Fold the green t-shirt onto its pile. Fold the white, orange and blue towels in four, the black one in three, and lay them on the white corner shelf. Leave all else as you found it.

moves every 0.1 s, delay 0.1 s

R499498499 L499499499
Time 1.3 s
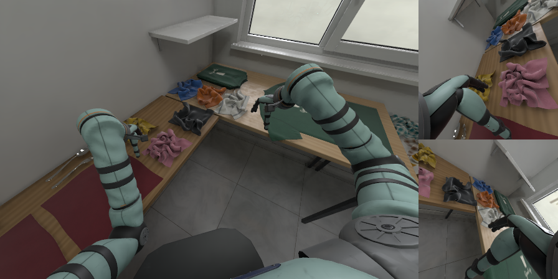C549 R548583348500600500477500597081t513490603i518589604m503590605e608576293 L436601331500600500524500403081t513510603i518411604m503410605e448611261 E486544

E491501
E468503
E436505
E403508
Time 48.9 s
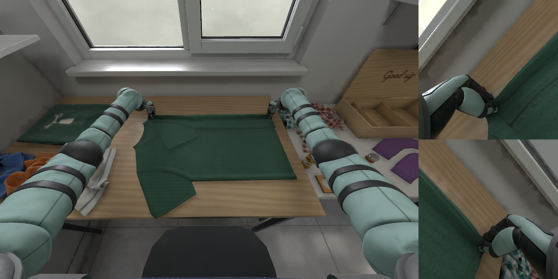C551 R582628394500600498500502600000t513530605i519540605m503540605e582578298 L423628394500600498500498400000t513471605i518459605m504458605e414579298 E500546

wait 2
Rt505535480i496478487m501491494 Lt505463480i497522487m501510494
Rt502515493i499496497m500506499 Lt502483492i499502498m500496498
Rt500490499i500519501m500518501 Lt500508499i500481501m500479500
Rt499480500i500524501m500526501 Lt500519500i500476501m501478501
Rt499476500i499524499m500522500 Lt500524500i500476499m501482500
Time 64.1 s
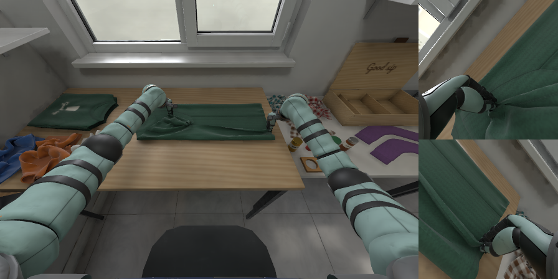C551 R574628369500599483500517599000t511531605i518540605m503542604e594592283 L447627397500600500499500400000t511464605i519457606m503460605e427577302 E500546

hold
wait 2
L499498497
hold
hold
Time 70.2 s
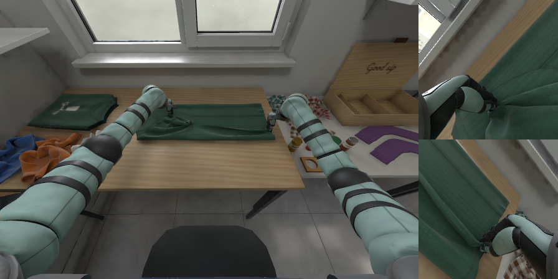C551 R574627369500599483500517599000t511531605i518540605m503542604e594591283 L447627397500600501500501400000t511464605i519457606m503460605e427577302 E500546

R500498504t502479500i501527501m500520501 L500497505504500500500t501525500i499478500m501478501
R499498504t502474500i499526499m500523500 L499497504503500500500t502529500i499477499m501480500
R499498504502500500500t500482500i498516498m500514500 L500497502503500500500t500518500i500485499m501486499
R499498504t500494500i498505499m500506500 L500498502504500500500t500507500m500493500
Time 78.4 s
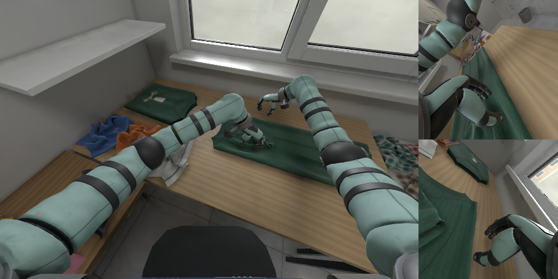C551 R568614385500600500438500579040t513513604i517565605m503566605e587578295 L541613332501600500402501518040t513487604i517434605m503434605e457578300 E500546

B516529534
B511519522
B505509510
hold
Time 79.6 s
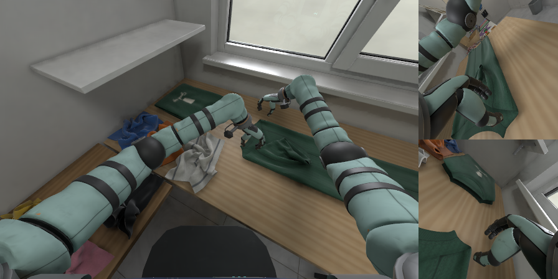C551 R568614385500600500438500579040t513513604i517565605m503566605e586578295 L541613332501600500402501518040t513487604i517434605m503434605e457578300 E500546

R499516498500501500500 L498517499
R499518499 L497520500
R499516499 L497518499500501501500
R499509498500501499500 L499510498
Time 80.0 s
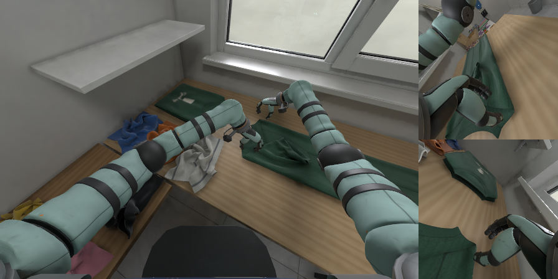C551 R568620385500600500439500579040t513513604i517565605m503566605e585580295 L540620333500600500402500518040t513487604i517434605m503434605e457581299 E500546

R499502497
R499498497500500500500
hold
hold
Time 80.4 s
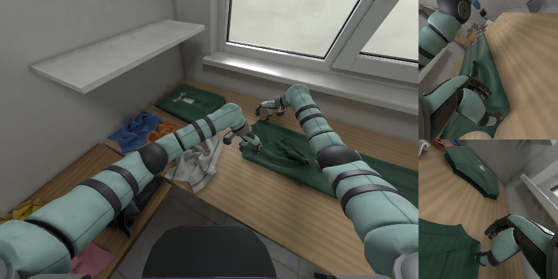C551 R568623385500600500440500580040t513513604i517565605m503566605e585581295 L540623332500600500402500519040t513487604i517434605m503434605e458582298 E500546

hold
R498498499 L498499499
hold
hold
R499497499 L499498499
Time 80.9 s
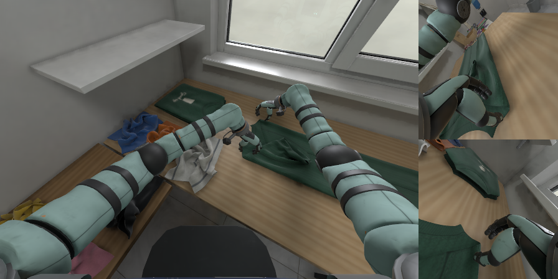C551 R568623385500600500439500580040t513513604i517565605m503566605e584581295 L540623332500600500402500519040t513487604i517434605m503434605e458582298 E500546

hold
hold
E491501
E468504
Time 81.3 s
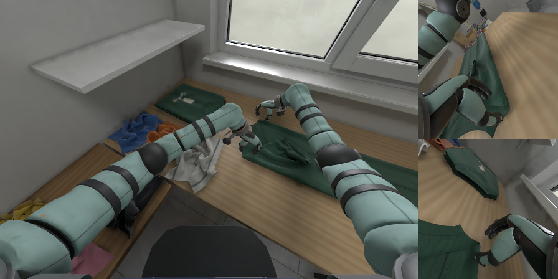C551 R568623385500600500439500579040t513513604i517565605m503566605e584581295 L540623333500600500402500519040t513487604i517434605m503434605e458582298 E500546

E438507
R499498498 E416509
E413510
E433507
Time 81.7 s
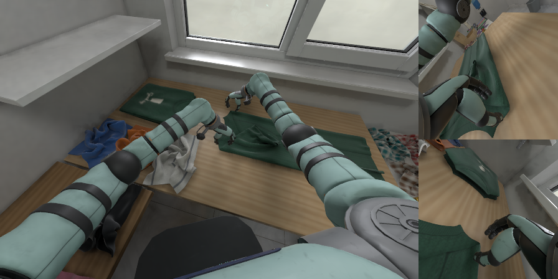C553 R524623399500600500421500561040t513513604i517565605m503566605e564581316 L512623340500600500400500492040t513487604i517434605m503434605e441582286 E485548

hold
hold
hold
hold
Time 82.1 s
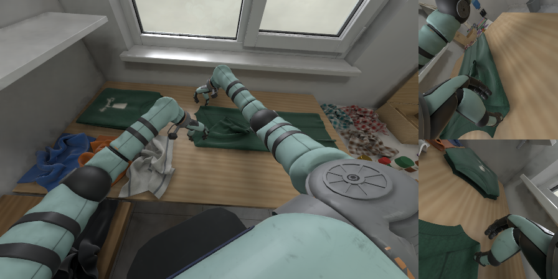C554 R494622401500600500411500546040t513513604i517565605m503566605e548580326 L492622341500600500403500475040t513487604i517434605m503434605e432581275 E474549

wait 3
R501499497 L500499498
R503500496 L502501498
R505502495 L503503498
R506504494 L504504499
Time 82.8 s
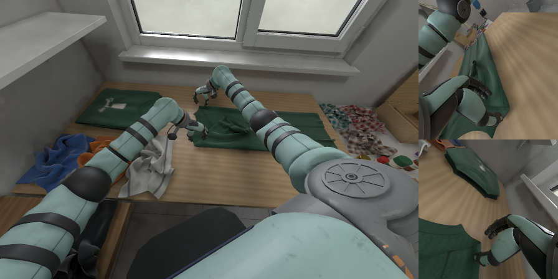C554 R494623400500600500411500545040t513513604i517565605m503566605e548581326 L492623341500600500403500474040t513487604i517434605m503434605e433582275 E474549

R506505494 L504505499
R505506496 L503506498
R503507497 L501507498
R501507497 L500507498
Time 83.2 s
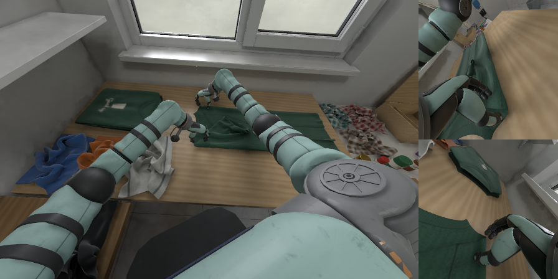C554 R497626399500600500411500545040t513513604i517565605m503566605e551584325 L494626341500600500403500474040t513487604i517434605m503434605e435583274 E474549

R500506497 L500506498
R500504498 L500504498e501498501
hold
L499502499
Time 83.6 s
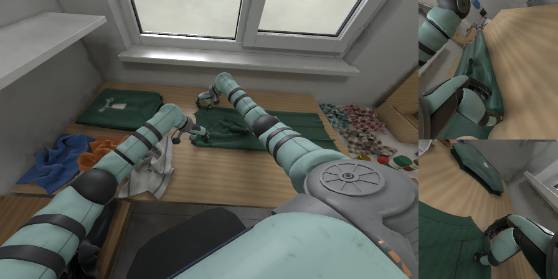C553 R497629399500600500411500545040t512513604i517565605m503566605e551585325 L494629341500600500403500474039t513487604i517435605m503435605e435583274 E474549

Li501499501
hold
Rt501502500i500498500m500497500 Lt500497501i501502501m501502501
Rt501505500i500495500m500495500 L500502499t500495500i500505500m500504500
R501501498m500495500 Li500505500m500505500
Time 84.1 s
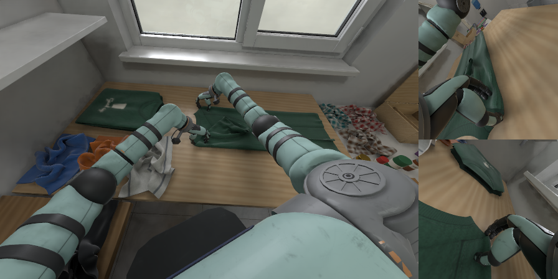C553 R497629399500600500411500545039t512514604i517565605m503565605e550585325 L494629342500600500403501474039t513486604i518436605m503435605e435583275 E474549

Ri500496500m500495500 L500502499t500495500i500506500m500505500
R501501499t500504500i500496500m500495500 L500502499t500496500m500505500
R501501499t500504500i500496500m500495500 L500502499t500496500i500506500m500505500
R501501498i500496500m500495500 L500502499t500496500i500506500m500505500e500497502
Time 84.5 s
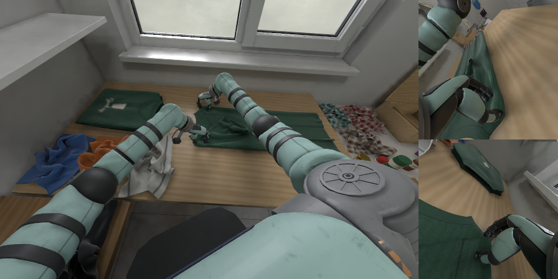C553 R498629399500600500411500545030t512516604i517560605m503559605e551585325 L495629342501600500403501474028t513481604i517440606m503440605e435583275 E474549

R502501498t500504500i500496500m500495500 L500502499t500496500i500506500m500505500e498495502
Rt500504500i500496500m500495500 Lt500496500i500506500m500505500e499496502
R501501499t500504500i500496500m500495500 L499502499t500496500i500507500m500505500
R502501499t500505500i500496500m500495500 L500502499t500496500i500507499m500505500
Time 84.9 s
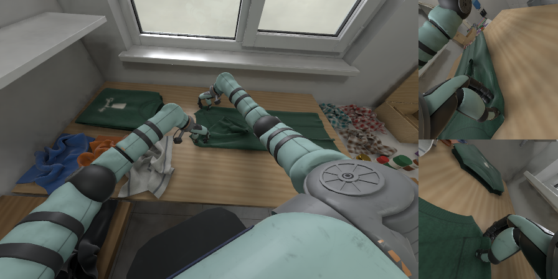C553 R498629399500600500411500546022t513519604i517555605m503553605e552585325 L495629342501600500403501474018t513476604i517445606m503445605e435581276 E474549

R502501499t500505500i500496500m500494500 Lt499496500i500508499m500505500
R502501499t500505500i500495500m500494500 L499503499t499496500i500507499m500505500
Rt500506500i500495500m500494500 L500502499t500495500i500506500m500505500
R502501498i500494500m500493499 Lt500495500i500500499m500505500
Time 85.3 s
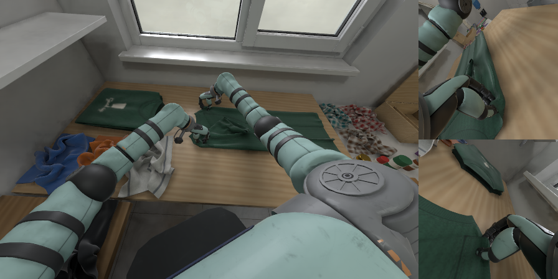C553 R499629398500600500411500545014t513522605i517551605m503547606e552585325 L496629342500600500403500474008t513472605i517452606m503451605e436581276 E474549

Rt499506500i500494500m500493499 L500502499t500495500i500499499m500505500
R502501499t499507499i500493499 Lt500494500m500505500e500497501
Rt500505500i500492499 Lt500494500m500501500
Rt500502499i500493498 Lt501493500i500498501
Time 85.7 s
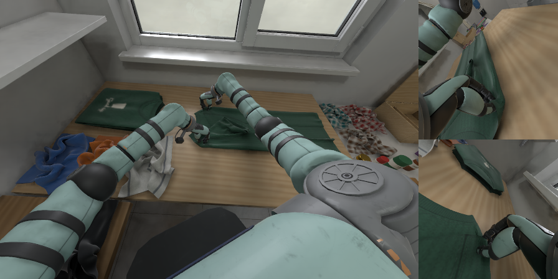C553 R500629398500600500411500545005t513525605i518546606m503540606e553586324 L497629342500600500403500474001t512468605i517453605m503455606e436580277 E474549

Rt500504499i500496499 Lt501492498i500499500m501502499
Rt501519494i499489496m501493497 L499502499t502481492i500509497m501507497
Rt503533486i498483491m502489494 Lt504467483i499519491m501514494
Rt505541477i496476485m502486491 Lt506458474i498525487m501517492
